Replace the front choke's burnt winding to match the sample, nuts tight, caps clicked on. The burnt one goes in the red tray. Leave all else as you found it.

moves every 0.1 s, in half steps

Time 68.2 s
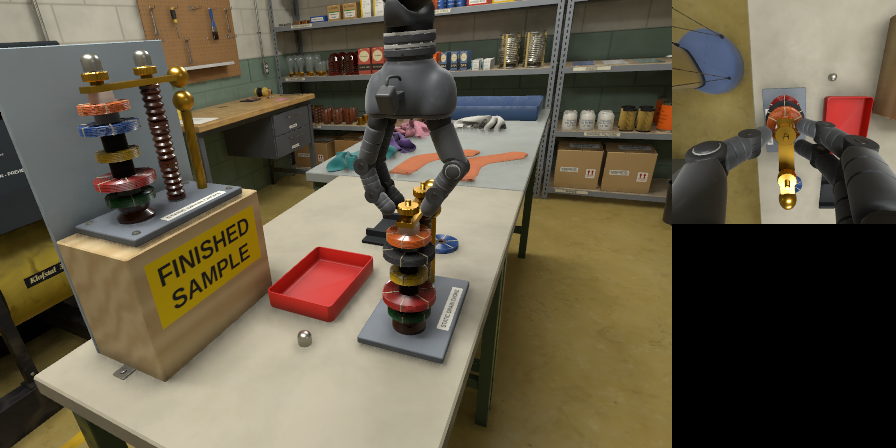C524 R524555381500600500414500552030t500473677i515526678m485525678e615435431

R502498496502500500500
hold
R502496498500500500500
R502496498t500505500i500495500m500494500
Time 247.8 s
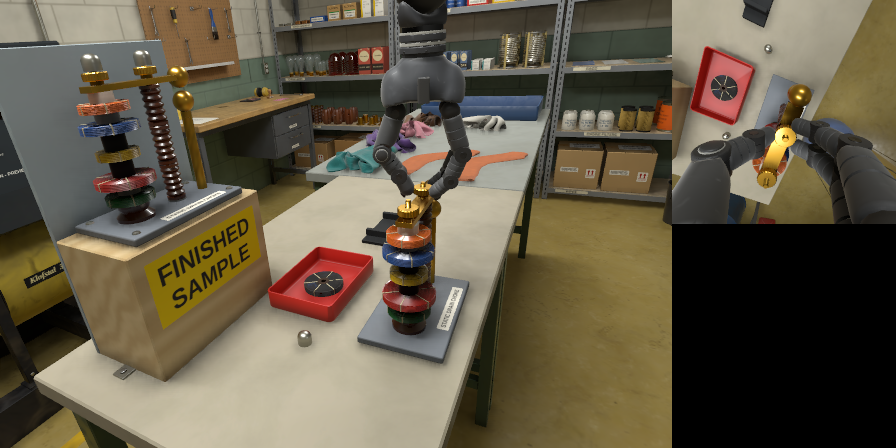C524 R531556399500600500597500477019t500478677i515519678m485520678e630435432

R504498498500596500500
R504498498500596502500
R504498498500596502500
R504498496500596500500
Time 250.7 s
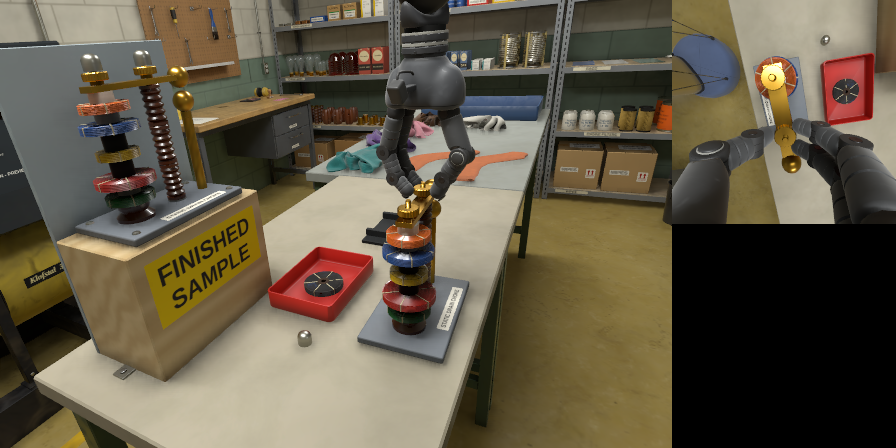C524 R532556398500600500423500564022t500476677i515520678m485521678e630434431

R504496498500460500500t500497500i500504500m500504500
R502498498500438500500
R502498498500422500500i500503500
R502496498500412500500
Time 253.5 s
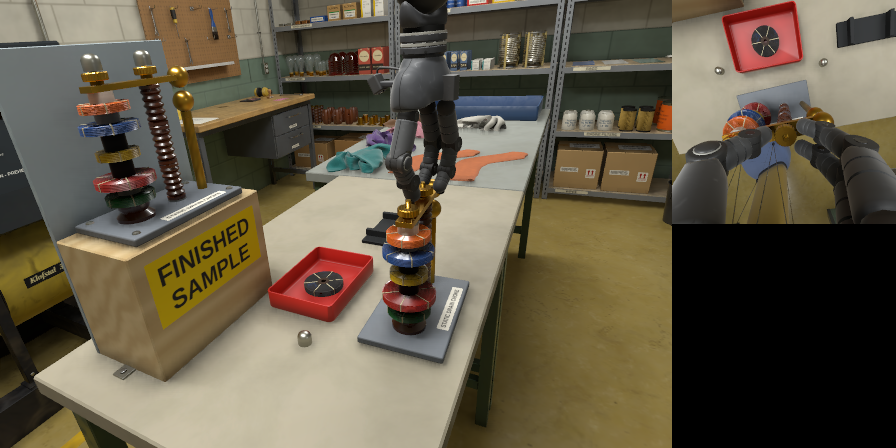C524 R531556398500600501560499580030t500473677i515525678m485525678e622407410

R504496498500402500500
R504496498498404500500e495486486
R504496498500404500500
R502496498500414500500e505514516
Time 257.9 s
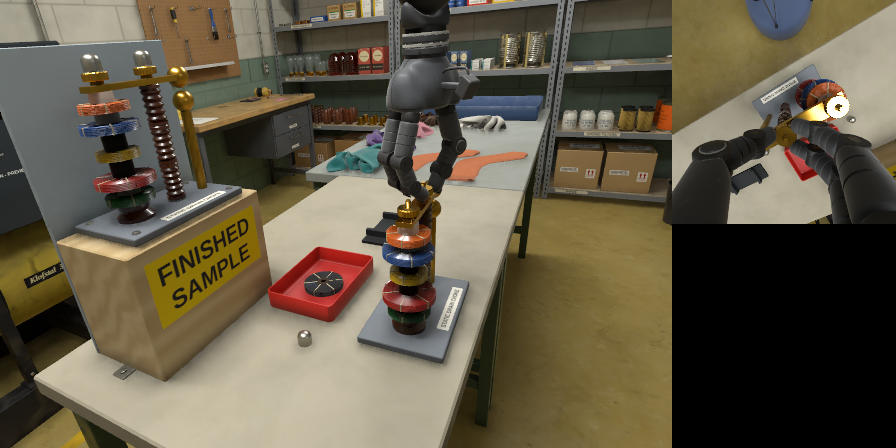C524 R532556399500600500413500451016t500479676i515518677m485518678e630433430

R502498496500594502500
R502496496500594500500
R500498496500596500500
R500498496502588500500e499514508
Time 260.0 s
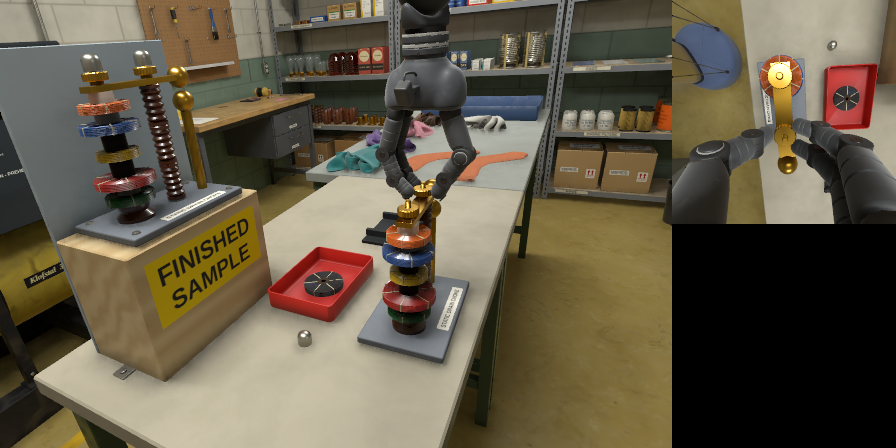C524 R532556398500600500414500551022t500476677i515521678m485521678e630432430

R502496498500420500500t500496500i500505500
R504496498500412500500t500498500
R502496498500408500500e497484490
R502496500500408498500
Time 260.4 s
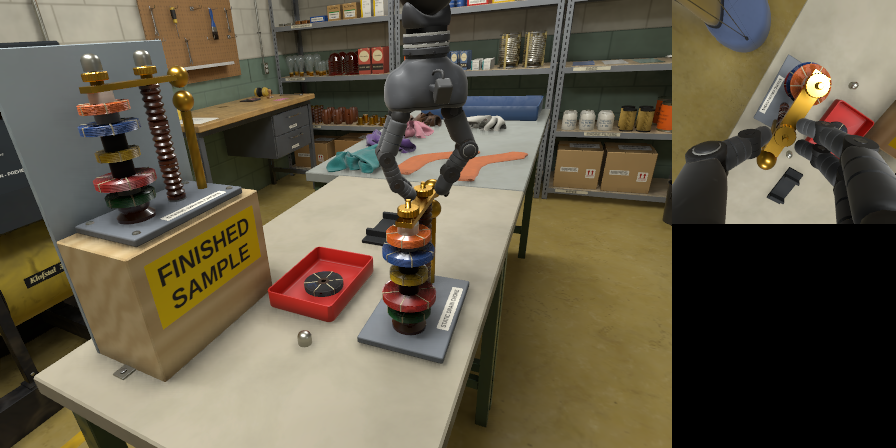C524 R532556398500600500401500489030t500472677i515525678m485525678e630429428

R502496500500408498500
R500498498500408500500
R502498498500404500500
R502496498500406500500e497486490
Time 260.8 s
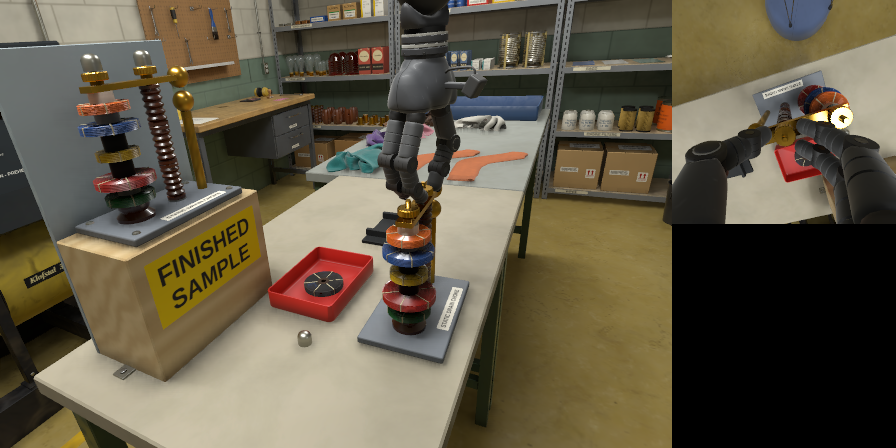C524 R532556399500600500432500427031t500472677i515525678m485526678e629425425

R500496498500406500500
R500496498500408500500
R500498498500406500500
R502498498500406500500e493484486
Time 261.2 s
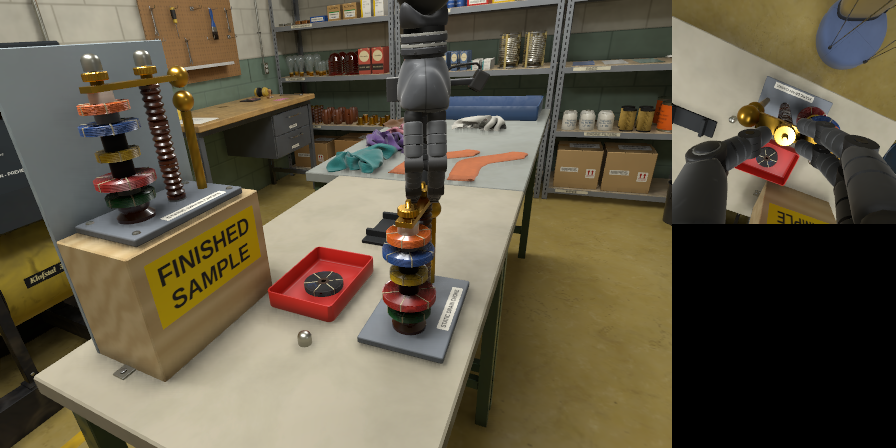C524 R531556399500600500496500400031t500472677i515525678m485526678e628421423

R502496498500406500500
R500494498500406500500
R500496496500404500500
R500496496500404500500
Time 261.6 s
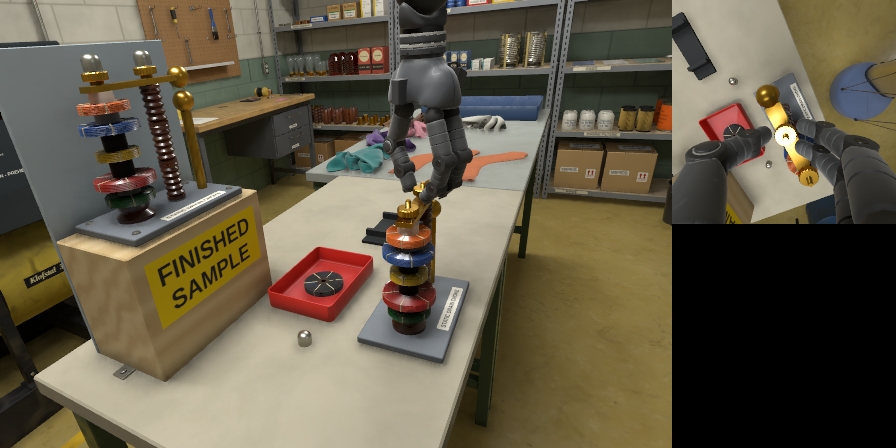C524 R531556399500600500563500422031t500472677i515525678m485526678e626417419

R502496496500402500500e491482485
R502498496500402500500
R502498496500402500500
R502496496500402500500
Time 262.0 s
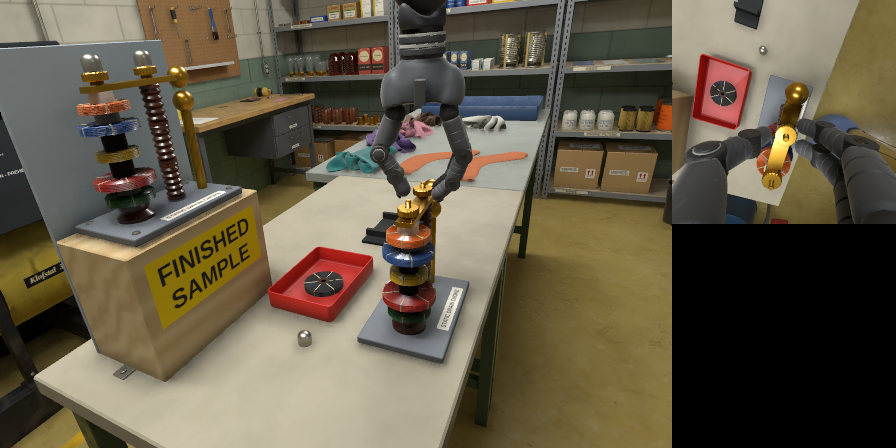C524 R531556398500600500599500486031t500472677i515525678m485526678e624412415

R504496498500404500500
R504496496500402500500e491482483
R502496496500400500500
R502496496500402500500
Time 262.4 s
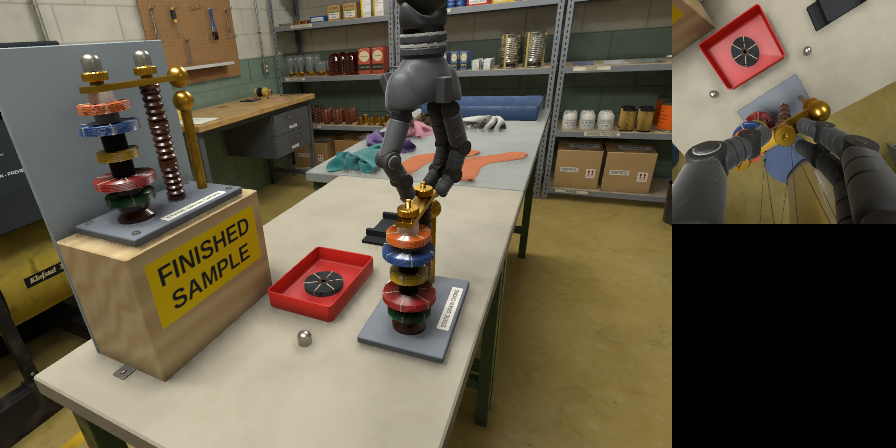C524 R531556398500600500583500556031t500472677i515525678m485526678e623407411

R502496498500404500500
R504496498500402500500
R504496498500400500500e489484483
R504496498500402500500
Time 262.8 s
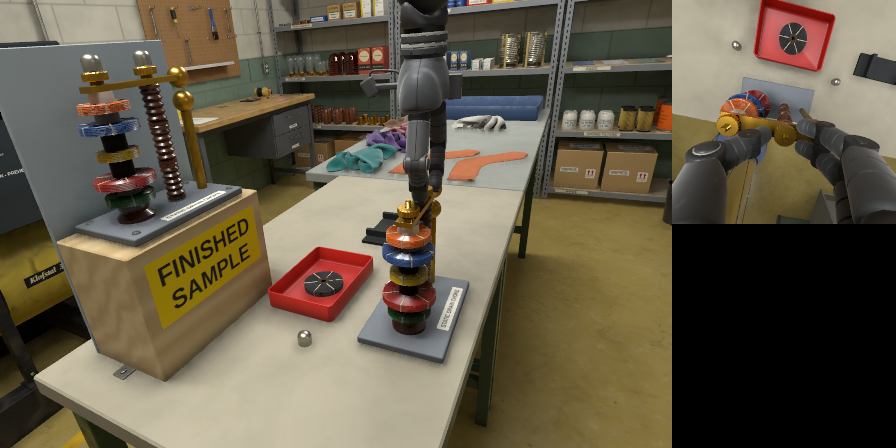C524 R531556398500600500523500597031t500472677i515525678m485526678e621403407

R504496498500406500500
R502498498500414500500e503514514
R504498498500428498500e519550551
R504498500500452498500e519554553
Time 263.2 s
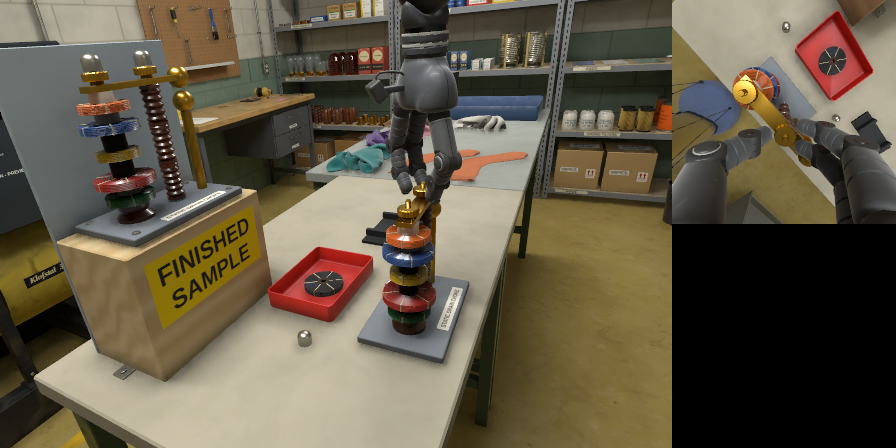C524 R532556398500600500460500592031t500472677i515525678m485526678e623406410

hold
R502496496500496500500
R499496492
Rt500503500i500499500m500498500
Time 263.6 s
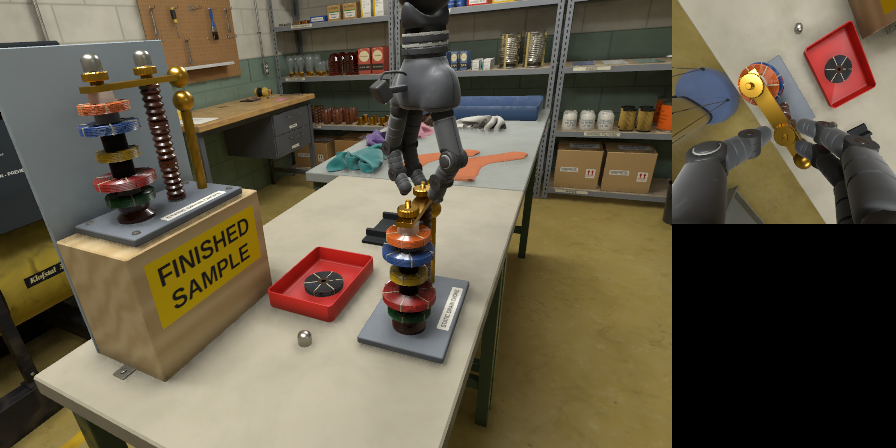C524 R532556398500600500452500588031t500472677i515525678m485526678e624409413

R502498498502502500500t500506500i500496500m500495500
R502498498t500506500
R502496496500504500500t500506500i500496500m500495500
R502496496500506500500t500500499i500496500m500495500
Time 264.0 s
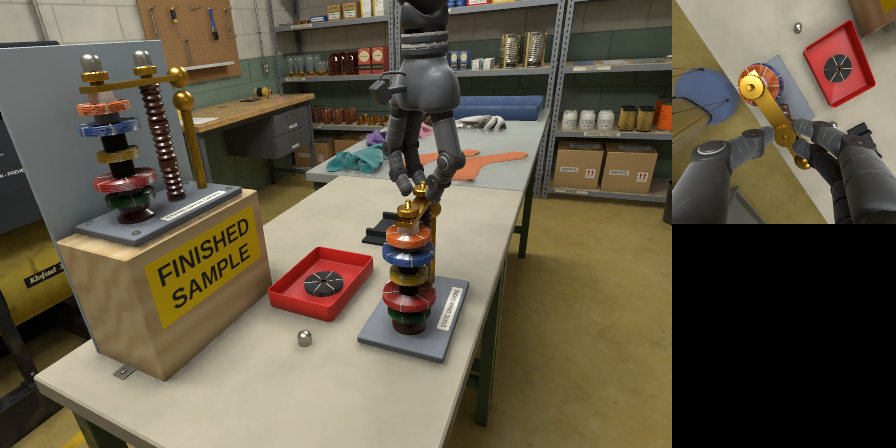C524 R532556398500600501453500588023t500477677i515522678m485522678e624409412

R502498498500512500500i500496500m500499499
R502498498500520500500i500496500m500500499
R502498496500542502500t500507498i500499499m500496498
R502496496500564502500t500512497i500495498m500491498
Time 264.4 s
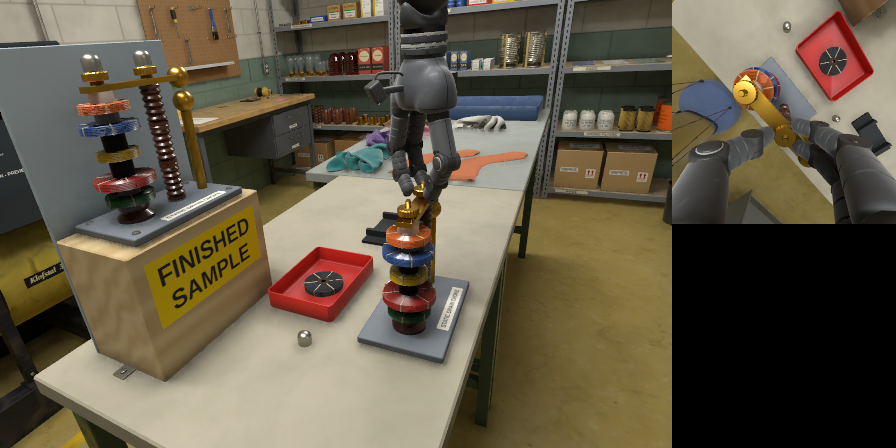C524 R531556398500600500471500596021t500477676i515519678m485522678e624410414

R502496498500580500500t500513496i500494497m500488497
R500496498500590500500t500513496i500492497m500488497
R500496498500594500500t500514495i500490497m500488496
R502496498500596502500i500491497
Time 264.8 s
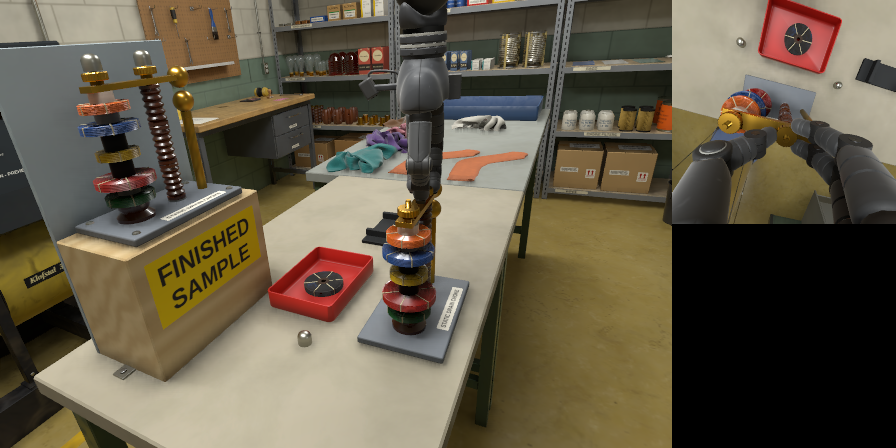C524 R531556398500600500535500594016t500480676i515518677m485520678e625414417

R502496498502596502500e501518514
R502496498502596500500
R502496496500594500500
R502496496500596500500
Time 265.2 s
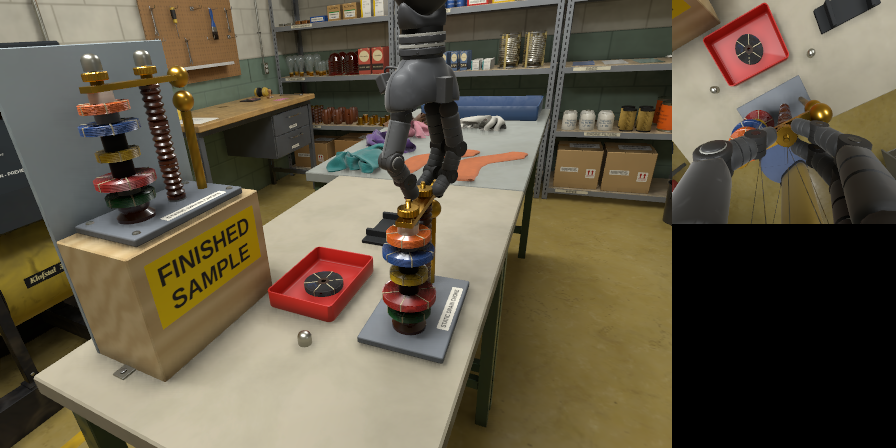C524 R531556398500600500589500546016t500480676i515518677m485520678e626418420

R504496498500596500500
R504496496500596502500
R504496496502596502500
R504496496500596500500
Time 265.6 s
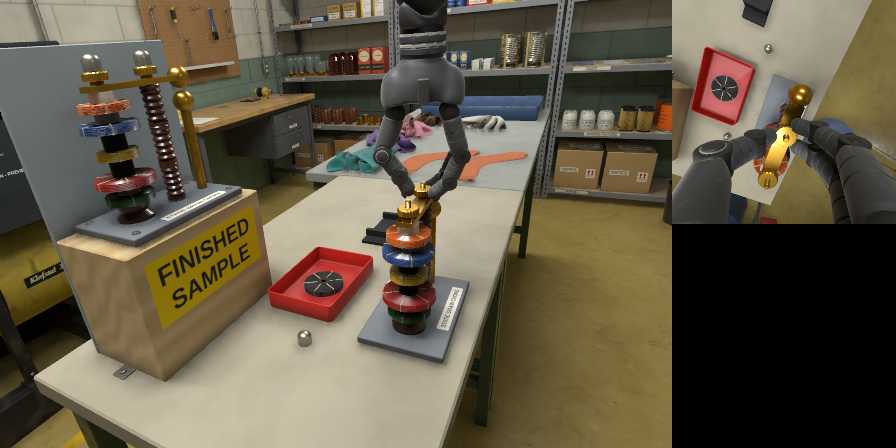C524 R531556399500600500597501476016t500480676i515518677m485519678e628423424

R502496494500594500500e499518512
R502496496500594500500
R504496494500596500500
R504496494500596500500
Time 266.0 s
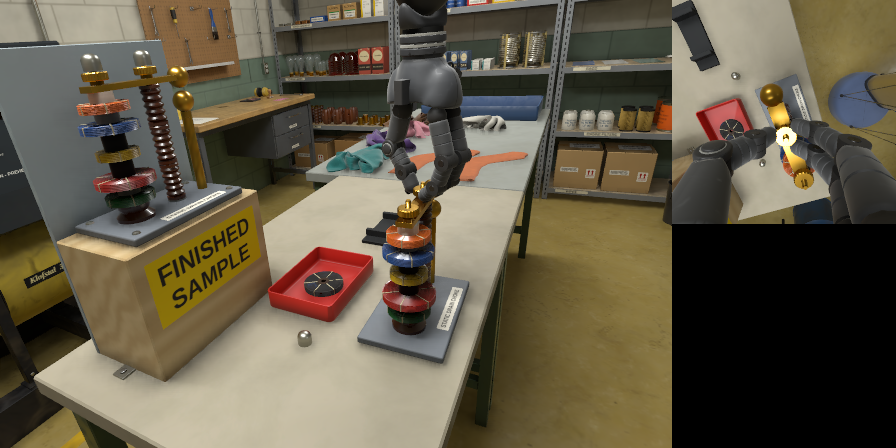C524 R531556399500600500557500418016t500479677i515518677m485519678e629427426

R502496494500596500500
R502496494500596500500
R502496494500594502500
R502496494502594502500e501518510
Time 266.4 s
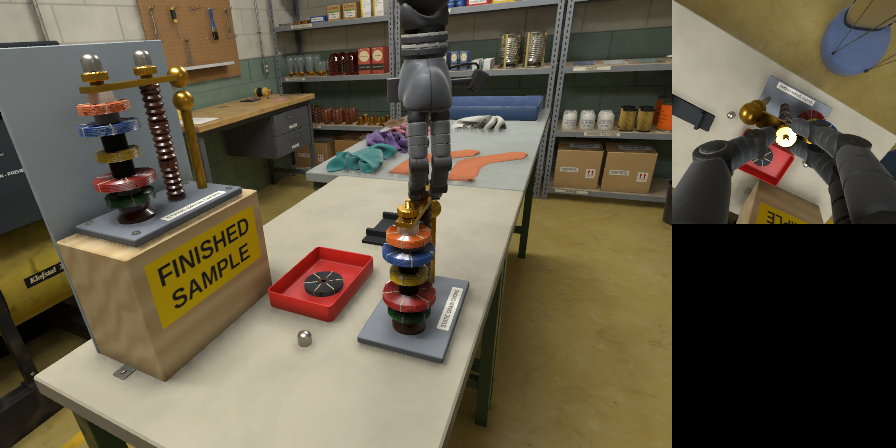C524 R532556399500600500488500401016t500479677i515517677m485519678e630431429

R502496494500596500500
R500496494500596500500
R500496494500596500500
R500496494500596502500
